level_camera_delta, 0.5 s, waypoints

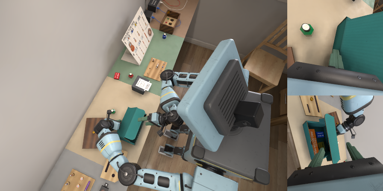R 26 839 166, -79 62 3, -61 -78 16, 70. L -147 1021 204, 38 86 35, 90 -26 -34, 0. Base. Camera 1098, 3 93 37, 100 -3 0

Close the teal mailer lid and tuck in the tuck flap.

R469491503496509462500 L500500500 B500500500
